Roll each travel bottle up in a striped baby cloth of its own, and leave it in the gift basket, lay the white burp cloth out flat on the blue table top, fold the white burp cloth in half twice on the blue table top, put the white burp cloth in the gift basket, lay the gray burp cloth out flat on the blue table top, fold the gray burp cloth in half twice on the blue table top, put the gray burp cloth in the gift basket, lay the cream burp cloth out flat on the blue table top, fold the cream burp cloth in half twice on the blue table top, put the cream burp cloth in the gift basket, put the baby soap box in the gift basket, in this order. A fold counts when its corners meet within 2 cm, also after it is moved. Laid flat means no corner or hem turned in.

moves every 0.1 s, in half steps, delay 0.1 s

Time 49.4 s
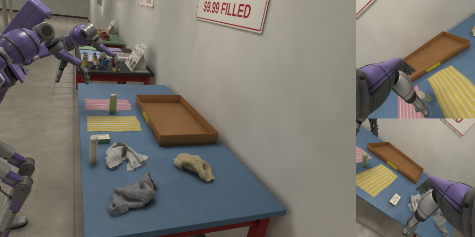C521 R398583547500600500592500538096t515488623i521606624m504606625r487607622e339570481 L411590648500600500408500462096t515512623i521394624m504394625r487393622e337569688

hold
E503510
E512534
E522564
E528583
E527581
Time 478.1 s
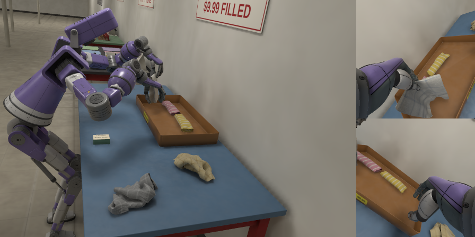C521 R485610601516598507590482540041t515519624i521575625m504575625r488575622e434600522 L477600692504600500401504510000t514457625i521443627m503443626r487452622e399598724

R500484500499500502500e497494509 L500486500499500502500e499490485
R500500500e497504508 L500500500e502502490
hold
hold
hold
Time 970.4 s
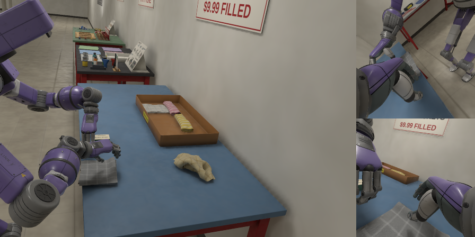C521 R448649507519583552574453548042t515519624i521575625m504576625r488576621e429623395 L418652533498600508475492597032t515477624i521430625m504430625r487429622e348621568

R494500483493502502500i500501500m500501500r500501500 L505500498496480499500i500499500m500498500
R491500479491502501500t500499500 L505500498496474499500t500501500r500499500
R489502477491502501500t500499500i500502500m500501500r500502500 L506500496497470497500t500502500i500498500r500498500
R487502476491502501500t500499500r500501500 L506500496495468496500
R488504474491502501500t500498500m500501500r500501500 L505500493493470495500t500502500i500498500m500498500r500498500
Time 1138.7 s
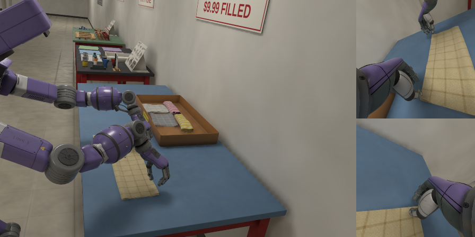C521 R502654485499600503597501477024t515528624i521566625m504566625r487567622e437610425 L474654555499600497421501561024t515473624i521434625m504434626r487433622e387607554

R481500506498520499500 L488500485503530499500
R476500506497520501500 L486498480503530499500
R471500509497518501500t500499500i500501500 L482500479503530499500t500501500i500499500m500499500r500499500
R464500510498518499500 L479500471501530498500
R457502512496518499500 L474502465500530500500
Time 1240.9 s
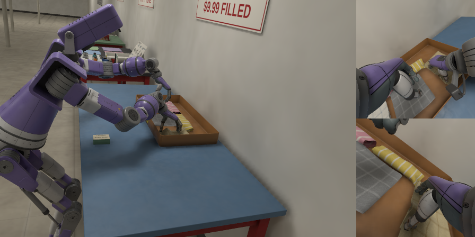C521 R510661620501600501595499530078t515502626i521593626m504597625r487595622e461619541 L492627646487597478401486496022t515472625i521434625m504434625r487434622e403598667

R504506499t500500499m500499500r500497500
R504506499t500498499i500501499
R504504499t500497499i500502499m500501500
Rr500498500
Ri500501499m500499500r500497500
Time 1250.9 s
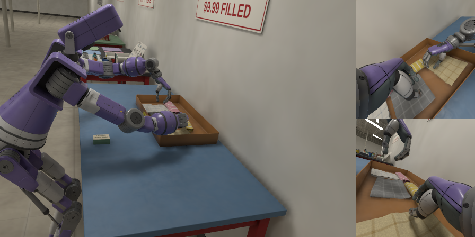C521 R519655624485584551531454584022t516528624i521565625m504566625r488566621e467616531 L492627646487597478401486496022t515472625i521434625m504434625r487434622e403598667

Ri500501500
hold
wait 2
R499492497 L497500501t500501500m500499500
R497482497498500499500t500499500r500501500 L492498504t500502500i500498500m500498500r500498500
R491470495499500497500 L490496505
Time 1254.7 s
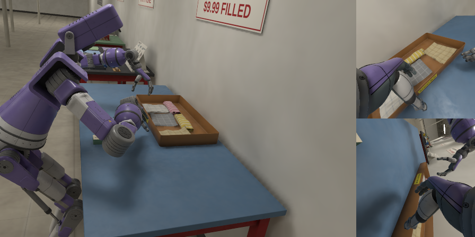C521 R477644587556579526467493594083t515498625i521596626m504596626r487596622e465615479 L460621658487597478401486496083t514502625i521404625m504404626r488404622e370590677

B480500500
B466500500
B453500500
R494496498 B443500500
B439500500
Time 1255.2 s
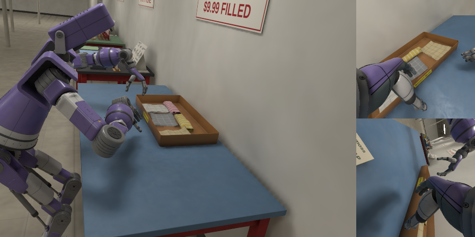C521 R462644582555579526467493594083t515498625i521596626m504596626r487596622e447615473 L446621653487597478401486496083t514502625i521404625m504404626r488404622e353590670

B437500500
B439500500
B444500500
B453500499
B466500499
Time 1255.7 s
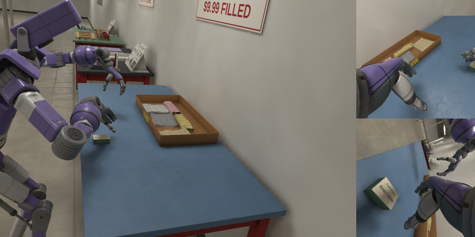C521 R429643570556579526467493594083t515498625i521596626m504596626r487596622e418615462 L413621641488597478401486496083t514502625i521404625m504404626r488404622e324590660

B479500500
hold
hold
hold
hold
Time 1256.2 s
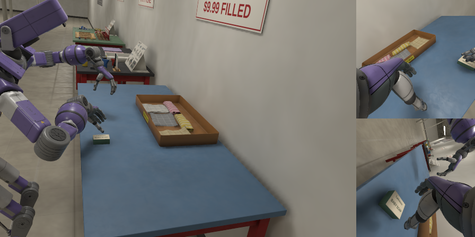C521 R425644569555579526467493594083t515498625i521596626m504596626r487596622e413615461 L409621640487597478401486496083t515502625i521404625m504404626r488404622e319590658

hold
hold
hold
R500506500t500499500
R498512499t500501500r500499500
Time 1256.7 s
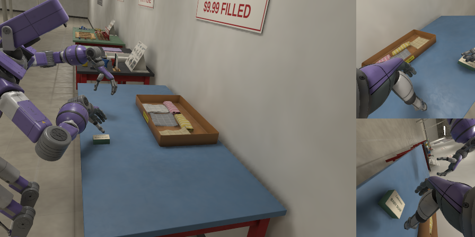C521 R425643568556579526467493594083t515498625i521596626m504596626r487596622e413615461 L409621640487597478401486496083t515502625i521404625m504404626r488404622e319590658

R496522499t501507501i500497501m500498500
R496528499t500503500i500498500r500498500
R496534499501500498500t500501500i500499500m500499500
R496540499t500497499i500502499m500499500r500498500
R498542499m500500499
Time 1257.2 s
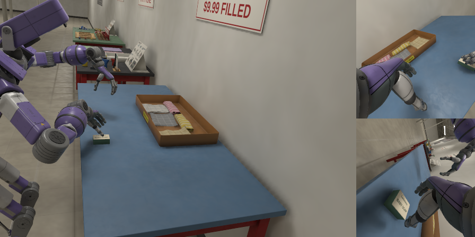C521 R424652568556579526467493594079t515500625i521594626m504594626r487594622e410619460 L409621640487597478401486496083t515502625i521404625m504404626r488404622e319590658

R498540499t500504500i500498500m500498499r500497500
R500536500t500501500i500498500m500498500r500498500
R500532500t500504500i500495500m500497501r500498500
R500524500i500499500m500498500
R498516499t500509501i500496501m500497500r500499500
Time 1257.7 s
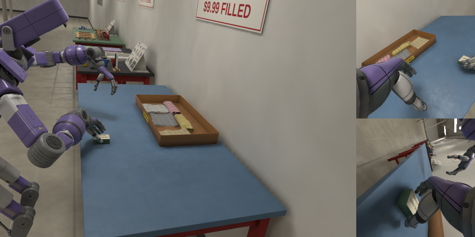C521 R424660568556579526467493594073t515503625i521591625m504591626r487591622e407623459 L409621640487597478401486496083t515502625i521404625m504404626r488404622e319590658

R499508502t500499500i500499500m500499500
R500504500t500505500i500496500m500498500
Rt500497499i500501499m500501500
Rt500501500i500499500m500499500
Ri500498500m500497500r500497500
Rt500503500i500495500m500495500r500495500
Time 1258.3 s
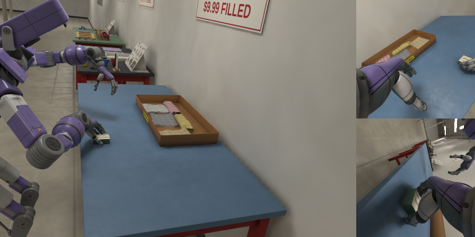C521 R424662568556579526467493594067t515507625i521588626m504588625r487590622e407623459 L409621640487597478401486496083t515502625i521404625m504404626r488404622e319590658

Rm500495500r500495500
Ri500496500m500495500r500495500
Rt500503500i500495500m500495500r500495500
Ri500495500m500495500r500495500
Rt500503500i500495500m500495500r500495500
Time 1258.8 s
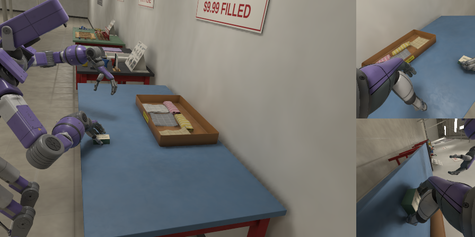C521 R424662568556579526467493594056t515510625i521581625m504581625r488582622e407623459 L409621640487597478401486496083t515502625i521404625m504404626r488404622e319590658

Rt500503500i500495500m500499500r500495500
Rt500504500i500495500m500501500r500495500
Rt500499500i500495500r500495500
Rt500503500i500498500m500498500r500495500
Rt500508499i500497499m500496499r500497500
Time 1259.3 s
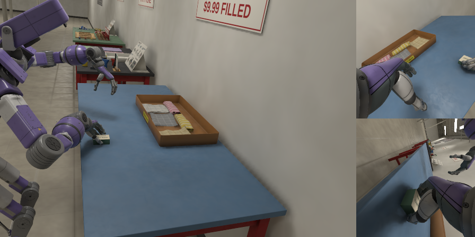C521 R424662568556579526467493594051t515511625i521576626m504580625r488574622e407623459 L409621640487597478401486496083t515502625i521404625m504404626r488404622e319590658

Rt501510499i500497499
Rt501510499i500495499m500496499r500498500
Rt500509499i500494499m500496500
hold
Rr500498500
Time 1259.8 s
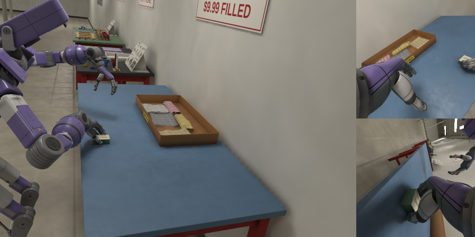C521 R424662568556579526467493594048t515513624i521576625m504577625r487572622e407623459 L409621640487597478401486496083t515502625i521404625m504404626r488404622e319590658

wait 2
R500492500
R502484501
R502474501
R503466499
R505458498
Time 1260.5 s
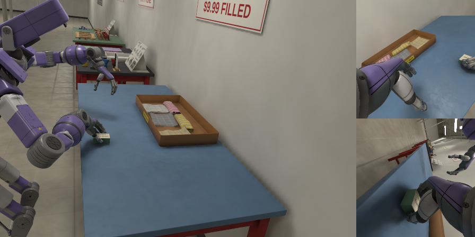C521 R424658568556579526467493594048t516513624i521576625m504577625r487572622e408621459 L409621640487597478401486496083t515502625i521404625m504404626r488404622e319590658

R510454495500502500500
R517454494500506500500
R523456489500510500500
R526462486500512500500
R530464483500516500500
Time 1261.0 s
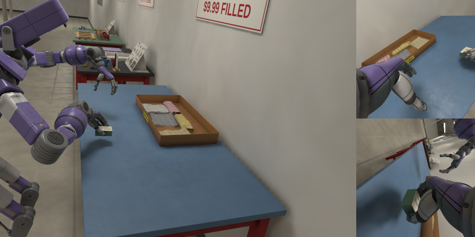C521 R429645565558579522473493596048t516513624i521576625m504577626r487572622e411616458 L409621640487597478401486496083t515502625i521404625m504404626r488404622e319590658

R531468484500518500500
R534472483500520500500
R537476481500522500500t499509499r501498499
R539478480501522498500
R539482480498522499500
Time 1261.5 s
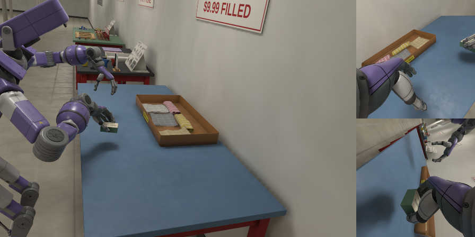C521 R437639561560579513489492599048t515513624i521575625m504576625r488572622e412614458 L409621640487597478401486496083t515502625i521404625m504404626r488404622e319590658

R539484480498522499500e508488501
R537488481500520500500
R530492483500518500500
R521494489500514500500
R515494493501510498500
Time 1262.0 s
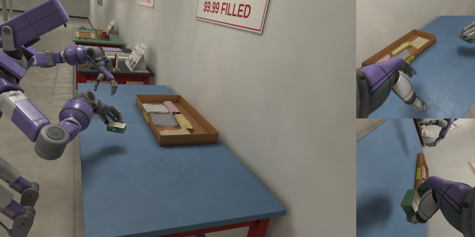C521 R447636555561579501508493599048t515513624i521575625m504576625r488572622e414612458 L409621640487597478401486496083t515502625i521404625m504404626r488404622e319590658

hold
R503500499
hold
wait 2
B503501500
B511505500
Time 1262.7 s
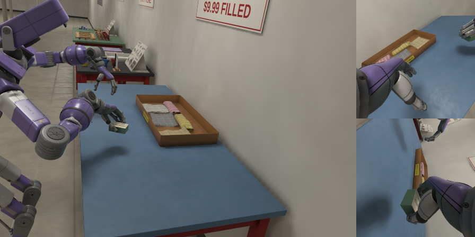C521 R448635555562578500510493599048t515513624i521575625m504576625r488572622e414613458 L409621640487597478401486496083t515502625i521404625m504404626r488404622e319590658

B523511500
B535517500
B546522500
B552525500
B556527500
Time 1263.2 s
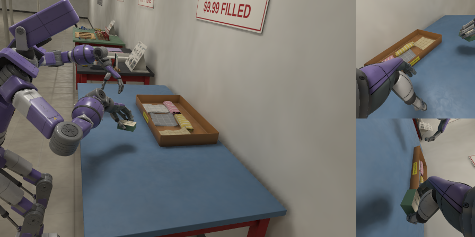C521 R463635570562578500510493599048t515513624i521575625m504576625r488572622e429613473 L424621655487597478401486496083t515502625i521404625m504404626r488404622e334590673

B557528500
B556527500
B553525500
B546522500
B537517500
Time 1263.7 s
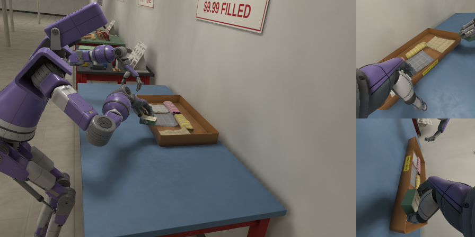C521 R486636593562579500510493599048t515513624i521575625m504576625r488572622e451613496 L446622678487597478401486496083t515502625i521404625m504404626r488404622e356590696

R495496496500500500500 B526512499
B513507500
hold
hold
hold
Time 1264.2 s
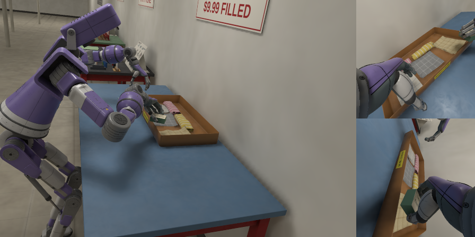C521 R491635599562579500510493599048t515513624i521575625m504576625r488572622e456612502 L451621683487597478401486496083t515502625i521404625m504404626r488404622e362590702

hold
hold
hold
R500500500
hold
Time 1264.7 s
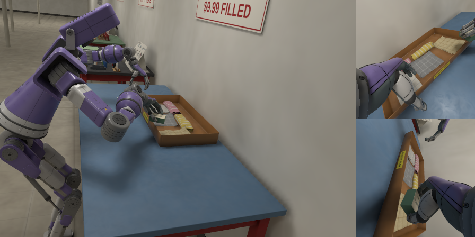C521 R491635599562579500510493599048t515513624i521575625m504576625r488572622e456612502 L451621683487597478401486496083t515502625i521404625m504404626r488404622e362590702

hold
hold
R508500503500502500500
R517500506500504500500
R528500510500506500500
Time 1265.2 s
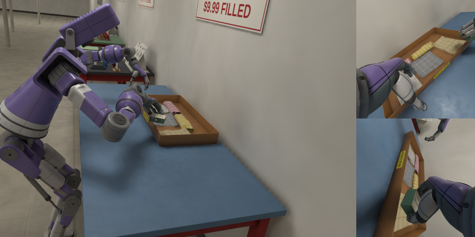C521 R493635599562579499511493599048t515513624i521575625m504576625r488572622e457613503 L451621683487597478401486496083t515502625i521404625m504404626r488404622e362590702

R536500513500506500500
R546500515500508500500
R551500517500508500500
R555500518500510500500
R555502518500510500500
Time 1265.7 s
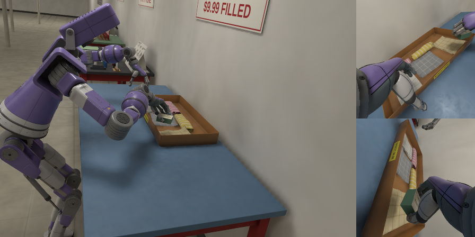C521 R503636603561579495517493598048t515513624i521575625m504576625r488572622e460613510 L451621683487597478401486496083t515502625i521404625m504404626r488404622e362590702

R557502519501508498500
R555504518501508498500
R553504517500508500500
R553504517500508500500
R556504516501508498500
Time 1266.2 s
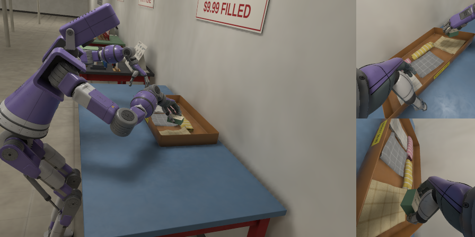C521 R520637608560579489526493596048t515513624i521575625m504576625r488572622e463612520 L451621683487597478401486496083t515502625i521404625m504404626r488404622e362590702

R557508514501506498500
R557508514501506498500e511488534
R554510515500506500500
R552512515500506500500
R555516514500506500500
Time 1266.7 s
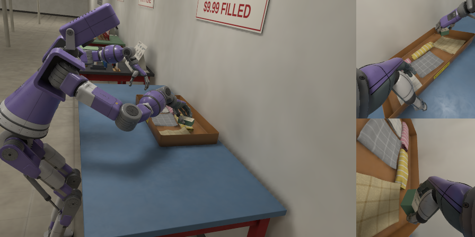C521 R533639611560579486531493595048t515513624i521575625m504576625r488572622e465610530 L451621683487597478401486496083t515502625i521404625m504404626r488404622e362590702

R553516513501506498500
R553520513501504498500
R550524514501504498500
R550528514500504500500
R543534511500504500500
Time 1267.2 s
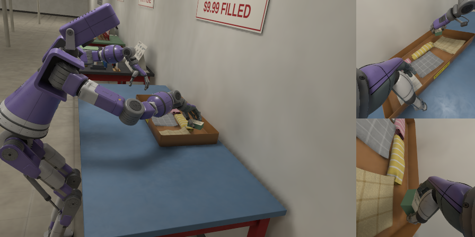C521 R547645615559579483536493593048t515513624i521575625m504576625r488572622e466608542 L451621683487597478401486496083t515502625i521404625m504404626r488404622e362590702

R535540509
R527542508501502498500
R519540507
R511528504
R508520503500502500500
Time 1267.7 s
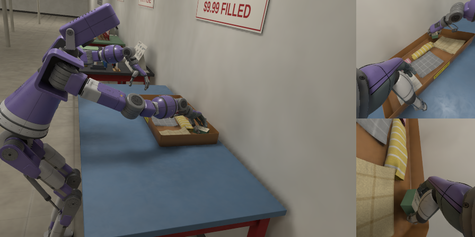C521 R554655617559579482538493592048t515513624i521575625m504576625r488572621e464607554 L451621683487597478401486496083t515502625i521404625m504404626r488404622e362590702

R506510502
R502504501
hold
hold
hold
R500504500
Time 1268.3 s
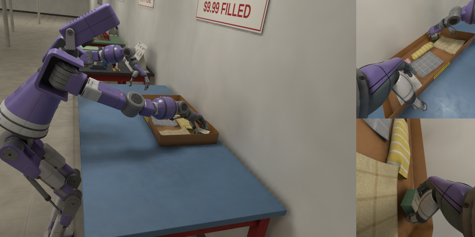C521 R555657617559579481539493592048t515513624i521575625m504576625r488572621e463606556 L451621683487597478401486496083t515502625i521404625m504404626r488404622e362590702

R500508500
R499510502
R500508500
R500508500
R500508500
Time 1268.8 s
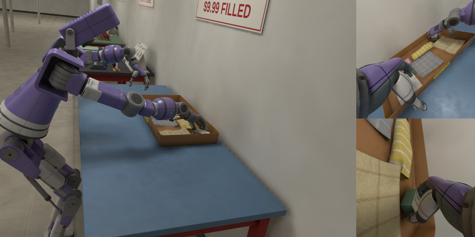C521 R555659617559579481539493592048t515513624i521575625m504576625r488572621e463607557 L451621683487597478401486496083t515502625i521404625m504404626r488404622e362590702

R500508500
hold
R498504499
R497504501
R500504500
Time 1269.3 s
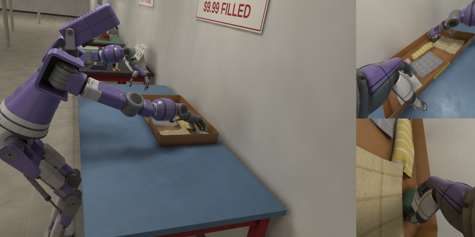C521 R555660617559579481539493592048t515513624i521575625m504576625r488572621e463607558 L451621683487597478401486496083t515502625i521404625m504404626r488404622e362590702

R500506500i499496500m500497499r499499500
R500500500
hold
hold
hold
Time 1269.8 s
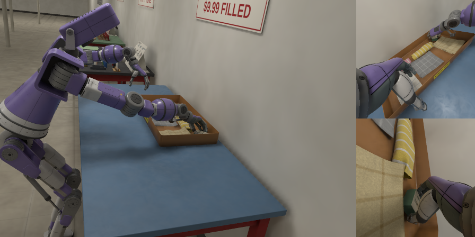C521 R555661617559579481539493592048t515513624i520576625m504576625r487572621e462607558 L451621683487597478401486496083t515502625i521404625m504404626r488404622e362590702

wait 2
Rt500506500i500497500m500498500
Rt500501500i500499500m500499500r500499500
Rt500499500i500501500m500501500r500501500
Rt500499500i500502500m500502500r500502500
Rt500498500i500503500m500503500r500503500
Rt500497500i500503500m500503500r500504500
Rt500494500i500509500m500508500r500511500
Rt500493500i500511500m500510500r500515500
Rt500496500
